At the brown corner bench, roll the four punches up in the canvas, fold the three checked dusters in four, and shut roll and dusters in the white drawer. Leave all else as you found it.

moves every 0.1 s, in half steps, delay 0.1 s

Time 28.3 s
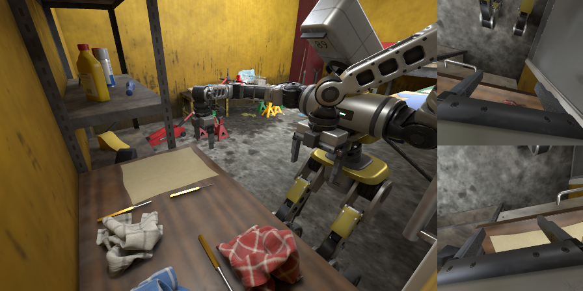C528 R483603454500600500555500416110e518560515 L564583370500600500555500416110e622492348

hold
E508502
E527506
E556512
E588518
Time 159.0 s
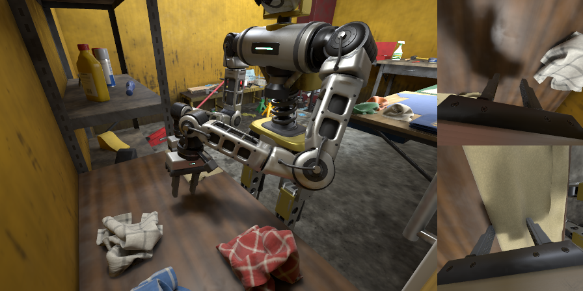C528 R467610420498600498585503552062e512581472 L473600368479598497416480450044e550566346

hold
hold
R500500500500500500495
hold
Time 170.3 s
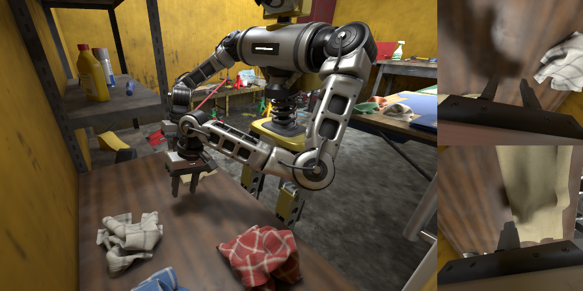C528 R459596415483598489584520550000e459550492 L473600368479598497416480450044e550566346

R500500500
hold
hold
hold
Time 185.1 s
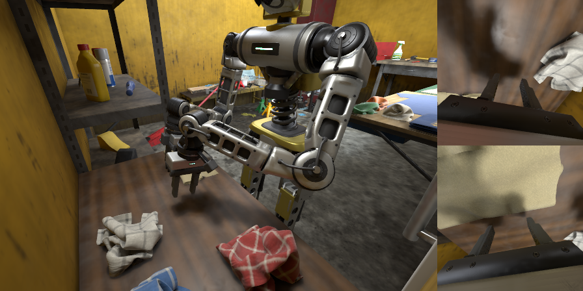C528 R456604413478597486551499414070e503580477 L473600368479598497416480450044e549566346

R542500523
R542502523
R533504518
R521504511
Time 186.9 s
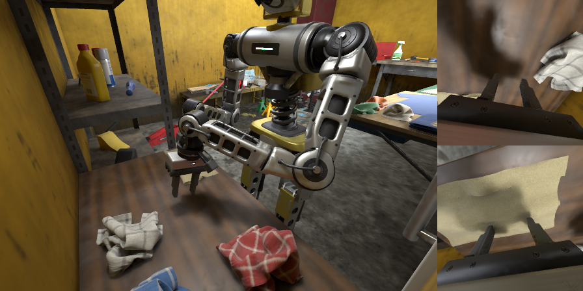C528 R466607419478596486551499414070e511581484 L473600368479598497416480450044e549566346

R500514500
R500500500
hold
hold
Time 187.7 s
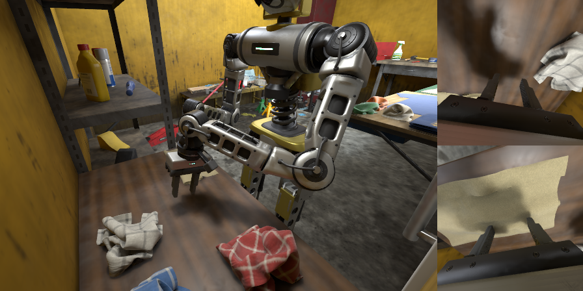C528 R466607419478597486551499414070e511581484 L473600368479598497416480450044e549566346

R500504500
R498506499
hold
R500508500
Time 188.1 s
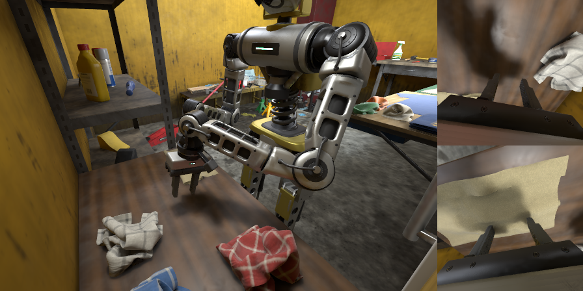C528 R465607419478597486551499414070e511581484 L473600368479598497416480450044e549566346

R500508500
R498508499
R493508496
R490506494
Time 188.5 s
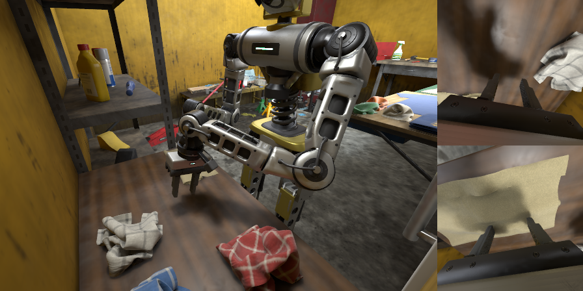C528 R465607418478596486551499414070e511581484 L473600368479598497416480450044e549566346

R489506495
R490504494
R491502495
R490502494
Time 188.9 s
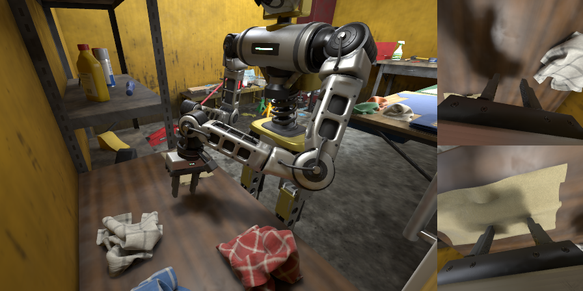C528 R463608417478597486551499414070e509581482 L473600368479598497416480450044e549566346

R490504494
R490504494
R490504494
R490506494
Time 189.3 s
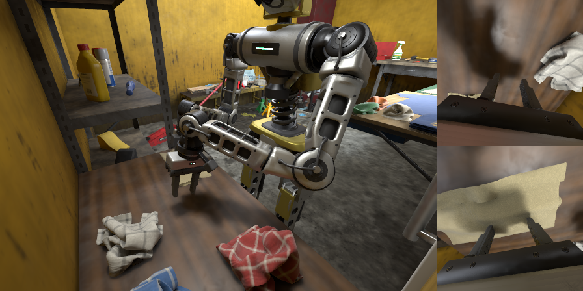C528 R461608416478597486551499414070e508581481 L473600368479598497416480450044e549566346

R490506494
R490502494
R490508496
R490508496
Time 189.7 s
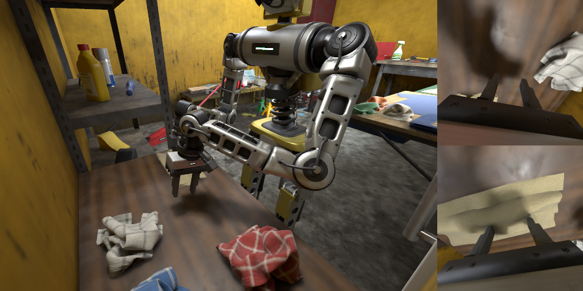C528 R459607414478596485551498414069e506581479 L473600368479598497416480450044e549566346

R489506495
R489506495
R489504495
R493502496
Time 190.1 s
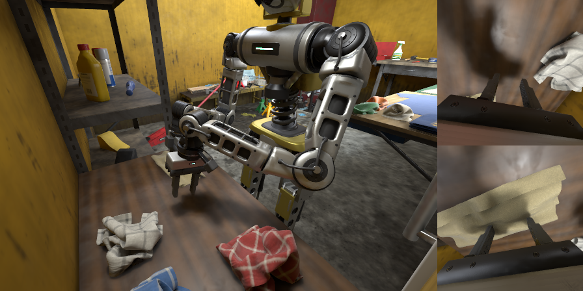C528 R457608413478597486551499414070e505581478 L473600368479598497416480450044e549566346

hold
R498500499
hold
hold
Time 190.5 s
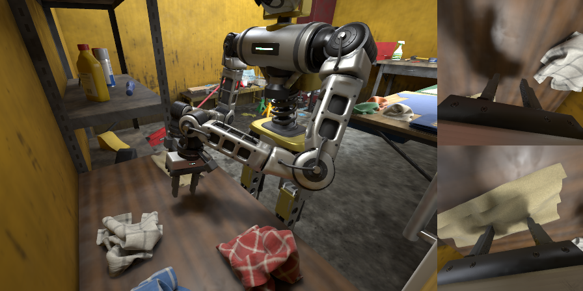C528 R456608413478597486551499414070e504581477 L473600368479598497416480450044e549566346

hold
hold
hold
hold
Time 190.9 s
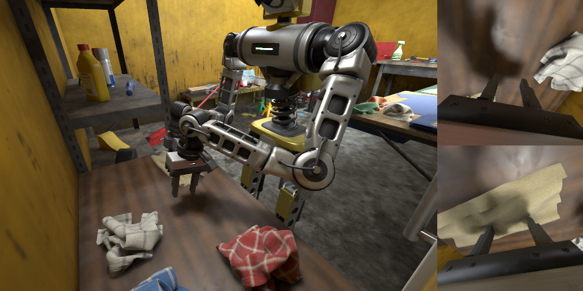C528 R456608413478597486551499414070e504581477 L473600368479598497416480450044e549566346

hold
hold
hold
hold
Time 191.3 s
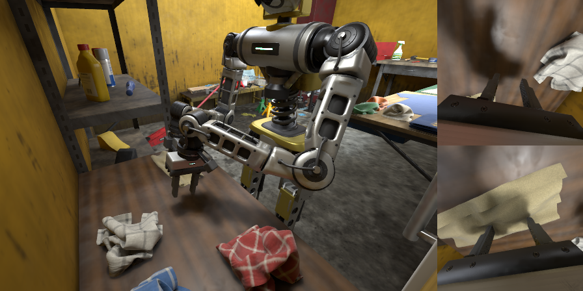C528 R456608413478597486551499414070e504581477 L473600368479598497416480450044e549566346

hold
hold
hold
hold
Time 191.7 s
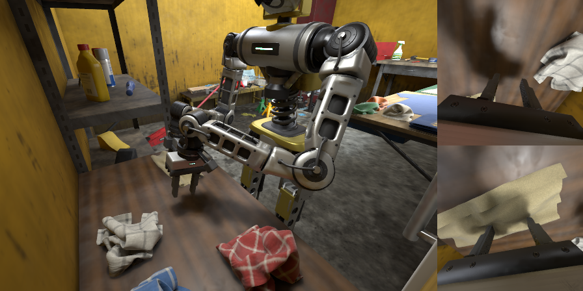C528 R456608413478597486551499414070e504581477 L473600368479598497416480450044e549566346

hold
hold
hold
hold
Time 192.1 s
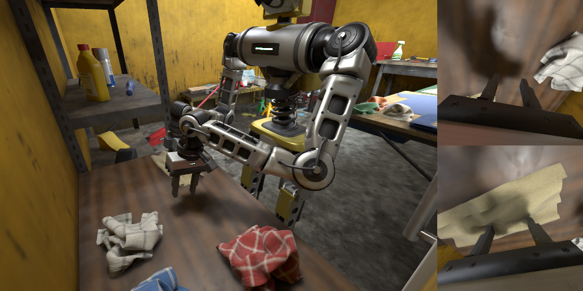C528 R456608413478597486551499414070e504581477 L473600368479598497416480450044e549566346

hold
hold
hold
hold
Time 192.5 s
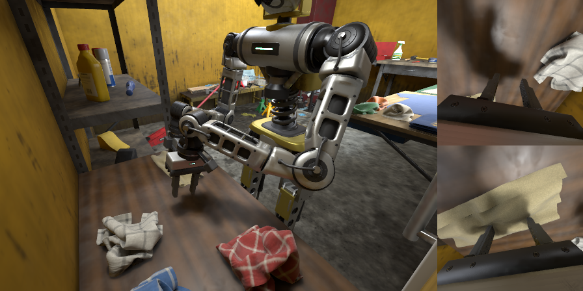C528 R456608413478597486551499414070e504581477 L473600368479598497416480450044e549566346

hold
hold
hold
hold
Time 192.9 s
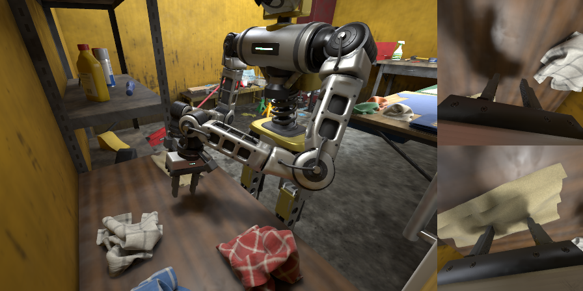C528 R456608413478597486551499414070e504581477 L473600368479598497416480450044e549566346

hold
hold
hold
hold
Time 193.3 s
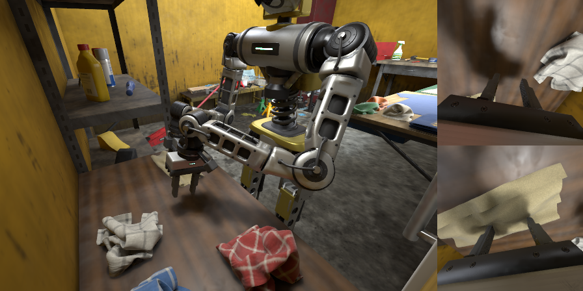C528 R456608413478597486551499414070e504581477 L473600368479598497416480450044e549566346

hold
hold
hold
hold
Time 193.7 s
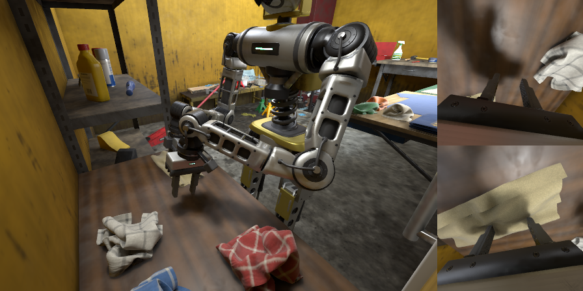C528 R456608413478597486551499414070e504581477 L473600368479598497416480450044e549566346

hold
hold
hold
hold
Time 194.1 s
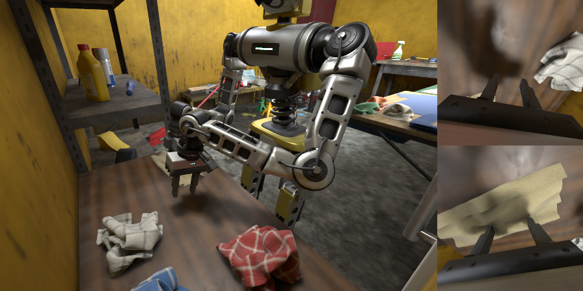C528 R456608413478597486551499414070e504581477 L473600368479598497416480450044e549566346

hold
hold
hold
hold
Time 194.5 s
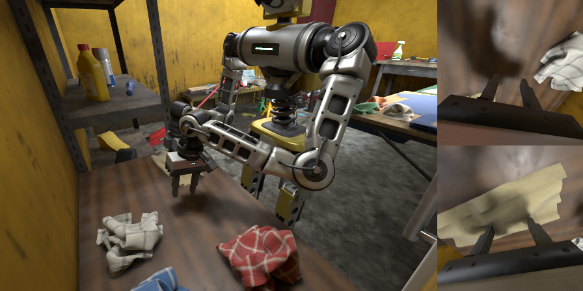C528 R456608413478597486551499414070e504581477 L473600368479598497416480450044e549566346

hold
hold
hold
R500494500
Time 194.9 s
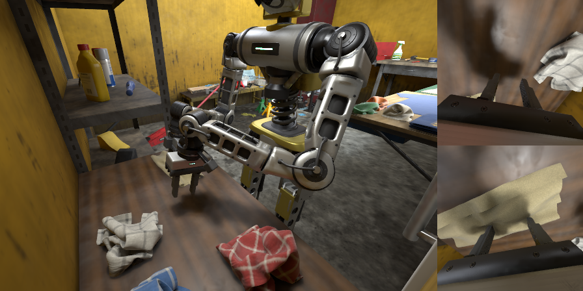C528 R456608413478597486551499414070e504581477 L473600368479598497416480450044e549566346

R500486500501498498500
R502480501
R503480502502498497500
R505484503503496495500
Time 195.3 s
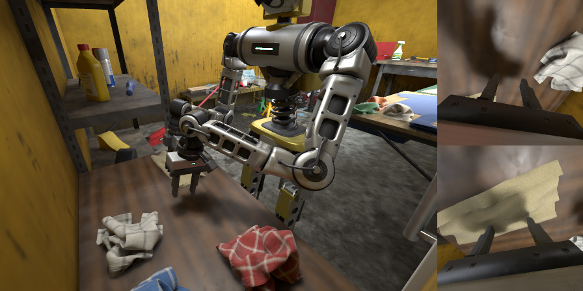C528 R456605413479597486552499414070e503580477 L473600368479598497416480450044e549566346

R507490504503496495500
R512498507504496493500
R517502510507496493500
R515502509506496494500
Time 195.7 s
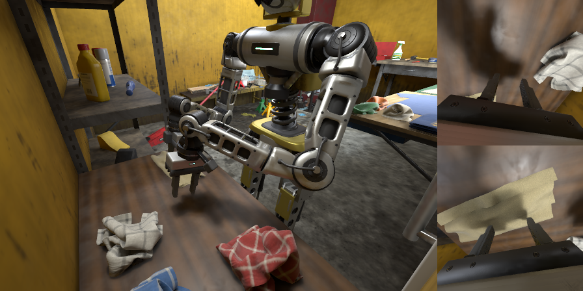C528 R458603414483598488554499416070e502580476 L473600368479598497416480450044e549566346

R514502508
R507502507501498498500
hold
R500500500
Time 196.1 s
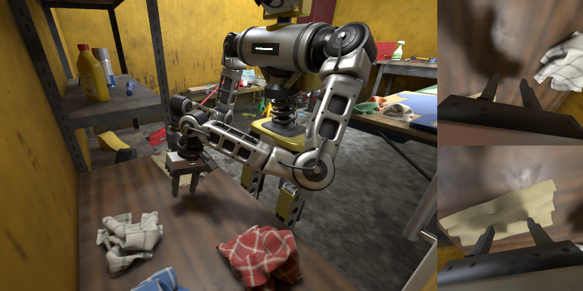C528 R460604416486599491556500417070e502580476 L473600368479598497416480450044e549566346

hold
R502500501500500500505
R505500508
R511500516501498503513
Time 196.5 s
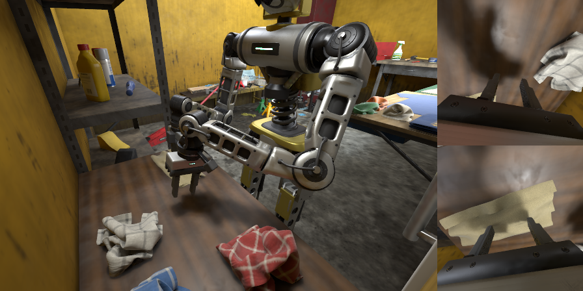C528 R461603416487599491556500417075e502580476 L473600368479598497416480450044e549566346

R519502523500494504500
R522504530500492504510
R518506528500492504500
R515508521499494506505
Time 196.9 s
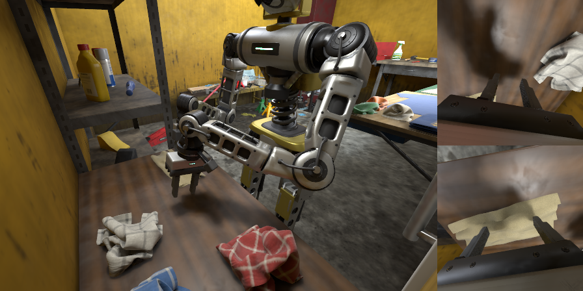C528 R465604422484598490560501420094e506581483 L473600368479598497416480450044e549566346

R509508515498494503500
R504508509499496502500
R501510506500498500500
R501514503502498501500
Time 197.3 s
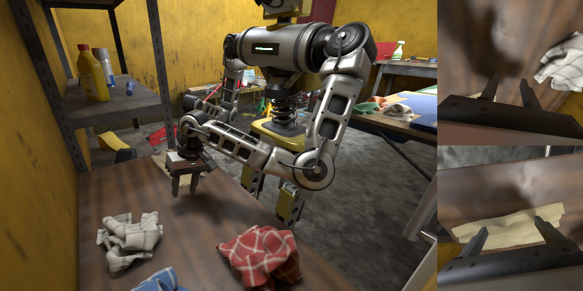C528 R466606425482598488563502422099e509581489 L473600368479598497416480450044e549566346

R501516503503498499500
R502516501501498498500
R500514500
R500510500
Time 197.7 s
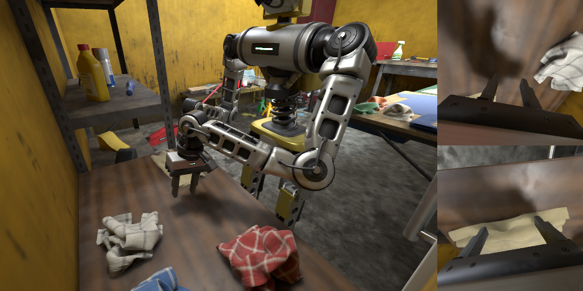C528 R467609425483598489564502423099e509580490 L473600368479598497416480450044e549566346

R500506500
hold
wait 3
R500502500
R498504499
